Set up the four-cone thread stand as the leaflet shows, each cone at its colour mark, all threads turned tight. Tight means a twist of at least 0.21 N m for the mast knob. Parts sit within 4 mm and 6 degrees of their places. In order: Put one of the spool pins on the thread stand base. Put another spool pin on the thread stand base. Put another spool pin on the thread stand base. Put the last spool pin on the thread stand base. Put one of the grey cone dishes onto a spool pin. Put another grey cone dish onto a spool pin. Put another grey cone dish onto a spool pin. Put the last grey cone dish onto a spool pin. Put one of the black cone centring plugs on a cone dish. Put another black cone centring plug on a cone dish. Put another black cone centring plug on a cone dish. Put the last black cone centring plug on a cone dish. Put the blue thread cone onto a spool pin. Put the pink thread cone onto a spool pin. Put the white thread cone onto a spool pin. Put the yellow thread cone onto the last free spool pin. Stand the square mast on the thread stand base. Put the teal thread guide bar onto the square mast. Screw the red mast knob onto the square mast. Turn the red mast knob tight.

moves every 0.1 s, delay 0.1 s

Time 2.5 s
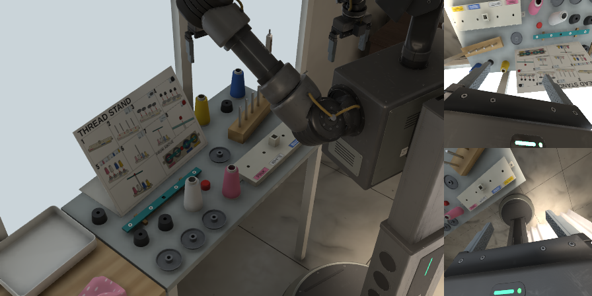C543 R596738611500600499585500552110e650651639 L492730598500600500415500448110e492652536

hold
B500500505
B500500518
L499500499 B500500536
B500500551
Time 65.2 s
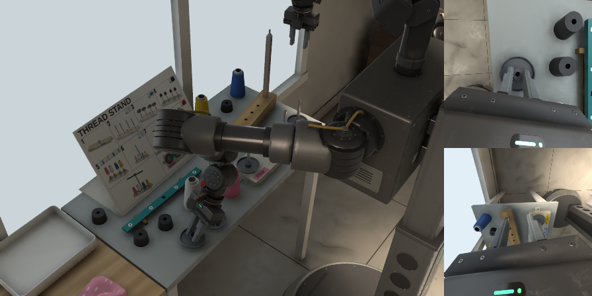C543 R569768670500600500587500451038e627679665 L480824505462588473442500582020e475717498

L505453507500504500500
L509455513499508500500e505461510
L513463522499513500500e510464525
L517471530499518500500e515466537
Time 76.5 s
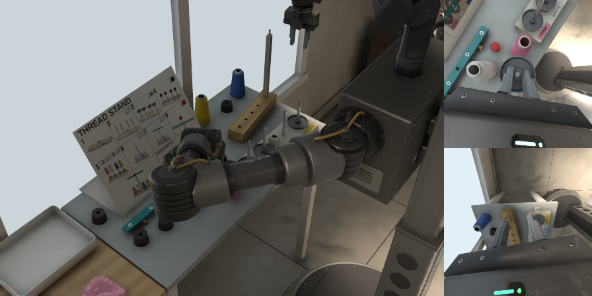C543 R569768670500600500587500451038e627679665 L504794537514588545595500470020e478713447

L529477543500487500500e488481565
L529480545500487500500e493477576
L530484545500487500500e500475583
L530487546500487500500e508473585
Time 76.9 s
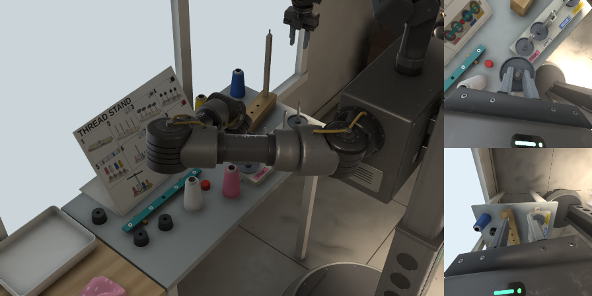C543 R569768670500600500587500451038e627679665 L515785554506588546599500487020e473705473

L531490547500486500500
L532495547500486500500
L532498547501486500500
L531503546501486500500
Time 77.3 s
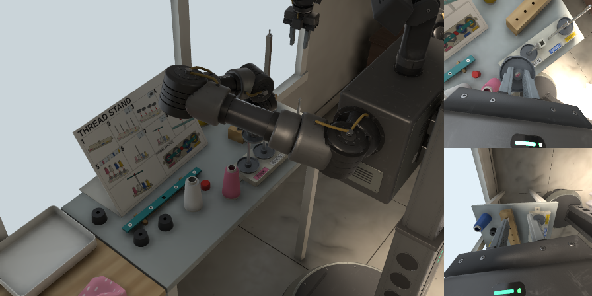C543 R569768671500600500587500451038e627679665 L528782573498589546600500505020e479695508

L531506546500486500500e544491572
L530509544500487500500e546496564
L528509541500487500500
L524509534501489500500
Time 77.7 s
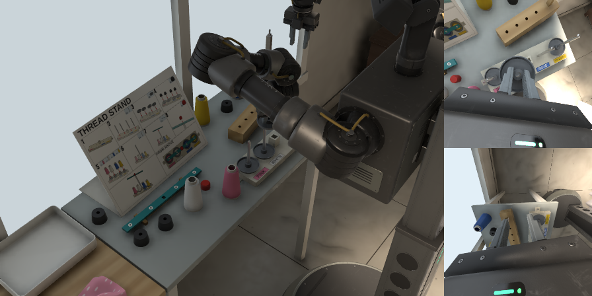C543 R569768671500600500587500451038e627679665 L540785591489588545597500524020e496692537

L518507526501492500500
L511504517501495500500
L506502510500497500500
L503501504
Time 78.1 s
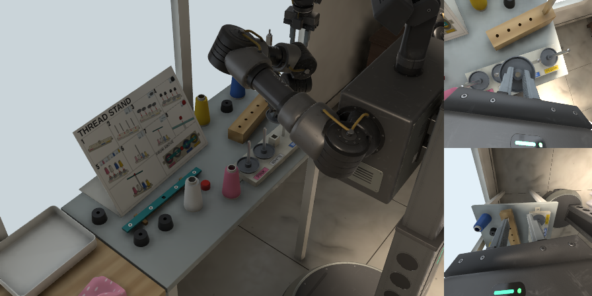C543 R569768671500600500587500451038e627679665 L546787601484588544594500534020e508694550

hold
L500500500
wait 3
L504500506
L508500514
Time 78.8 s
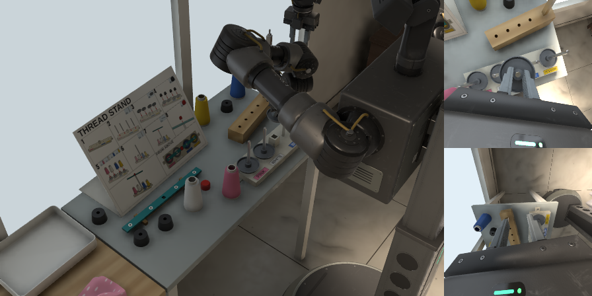C543 R569768671500600500587500451038e627679665 L547787601484588544594500534020e509695551

L513500524
L516501529
L515504527
L512507520
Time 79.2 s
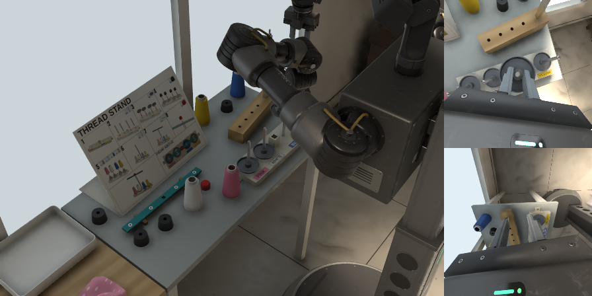C543 R569768671500600500587500451038e627679665 L551788610484588544594500534020e515696556

L506509511
L502512504
L500513500e500507501
L500514499
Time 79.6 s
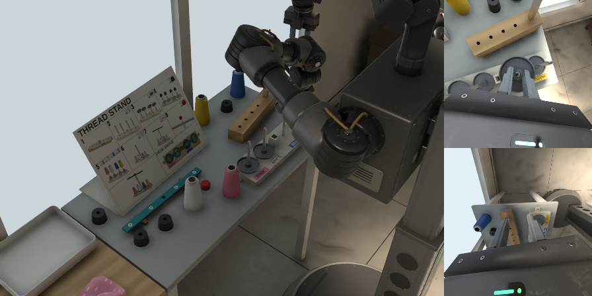C543 R569768671500600500587500451038e627679665 L554791615484588544594500534020e519700559

L500519499
L500526500
L500532500
L500536500e496539500
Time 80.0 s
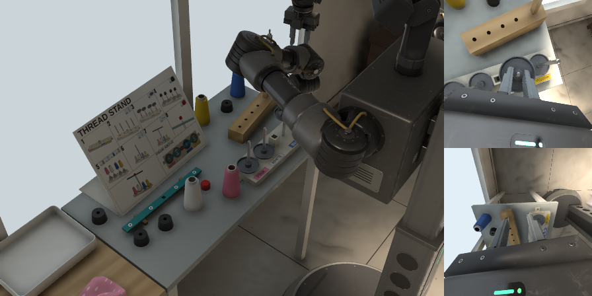C543 R569768671500600500587500451038e627679665 L554799615484588544594500534020e519706560

L500537499e496543497
L499536499e496543495
L500530499e497535495
L500524499e498528495
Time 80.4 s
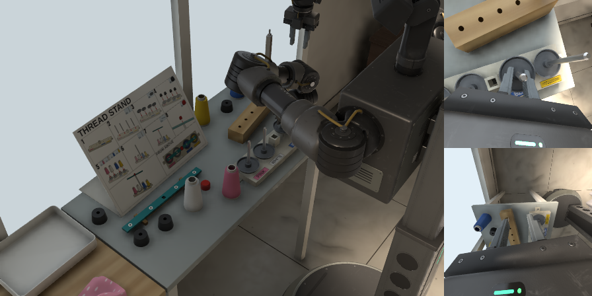C543 R569768671500600500587500451038e627679665 L554812615484588544594500534020e518721559

L500515500
L500509500
hold
L500503499
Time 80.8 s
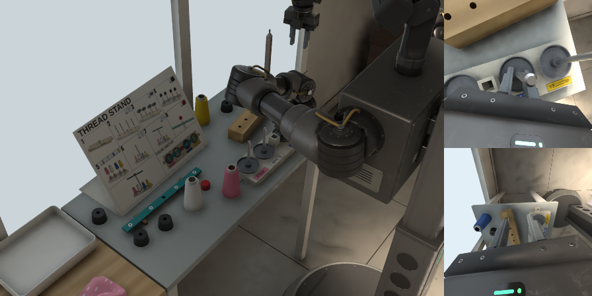C543 R569768670500600500587500451038e627679665 L554820615484588544594500534020e518729558

hold
hold
L500503499499500500518
hold
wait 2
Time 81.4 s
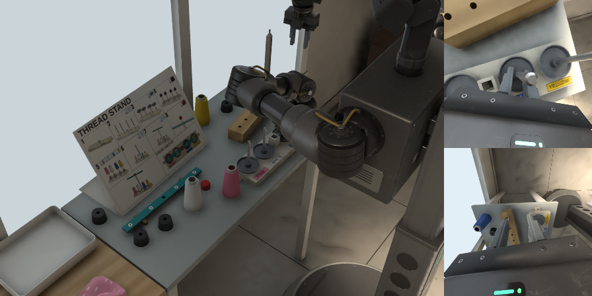C543 R569768670500600500587500451038e627679665 L555821615484588544594500535026e518729558

hold
hold
L498499499
L498492499
L499478500
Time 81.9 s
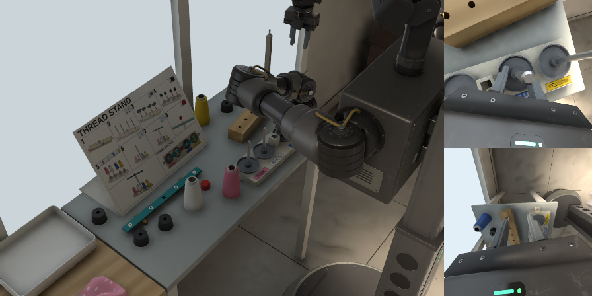C543 R569768670500600500587500451038e627679665 L555821615484588544594500534038e518729558

L500460500
L499449499
L496444496
L491448490499499499524
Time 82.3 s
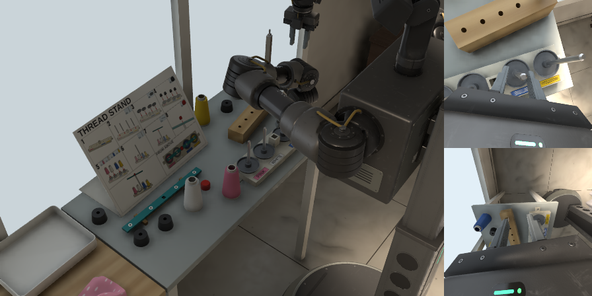C543 R569768671500600500587500451038e627679665 L554807615484588544594500535038e516719558

L483457483e482463486
L473470474498498499500e478462480
L464483465497497499500e472466473
L459493459496497499500e467479467
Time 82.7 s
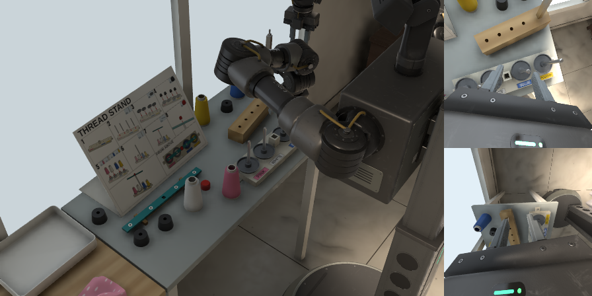C543 R569768671500600500587500451038e627679665 L550791610484589543594500535059e510704553

L456499456496497499500e461491460
L455501456496497498500e461497456
L455502456496497498500
L456502456496497498500
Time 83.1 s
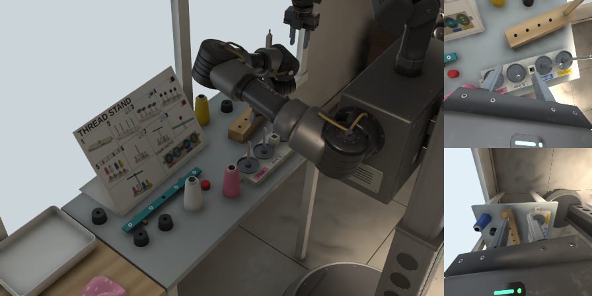C543 R569768671500600500587500451038e627679665 L534788595484591539592500539062e495698538

L457502456497497499500
L456502457497497499500
L456502457497497499500e474501440
L456502457496497498500
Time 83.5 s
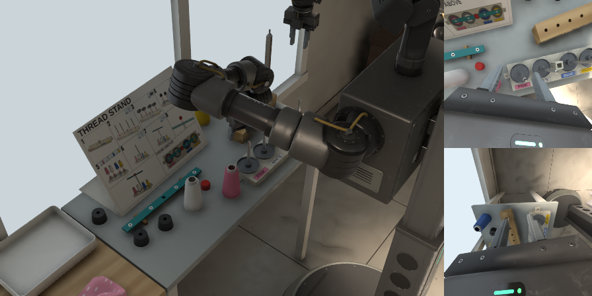C543 R569768671500600500587500451038e627679665 L514789575484593534590500543062e482699517

L456502457496497498500
L457502457497497498500
L456502456497497499500
L457502456497497499500
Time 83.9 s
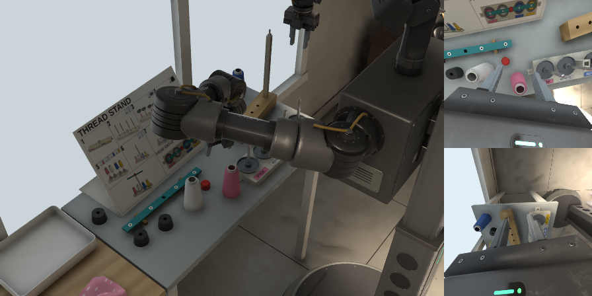C543 R569768671500600500587500451038e627679665 L496790558485595529588499547062e474701492

L456502456496497499500
L457502457496497498500
L457502457497497498500
L457501457497496498500
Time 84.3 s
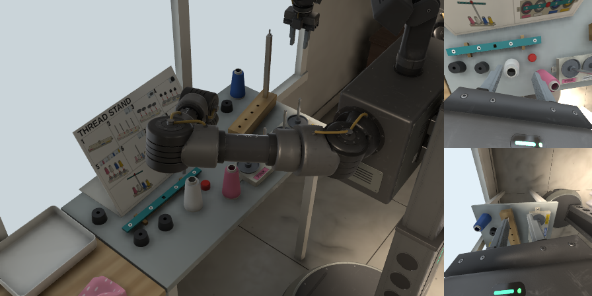C543 R569768670500600500587500451038e627679665 L479791541486596524586500550062e474703469

L457501457497496499500
L457501458497497499500e508500468
L457502458497497499500
L458506459497497498500
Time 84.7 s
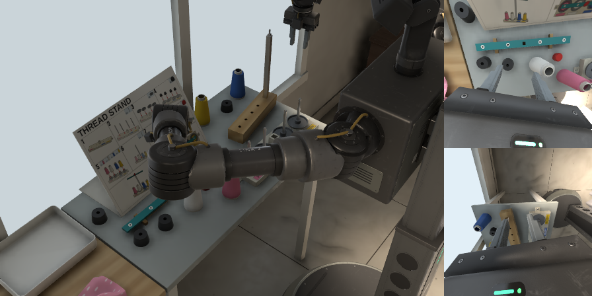C543 R569768670500600500587500451038e627679665 L462791524488597519584500554062e477705453

L461513461497497498500
L468524468
L476535476498498500500
L486539485
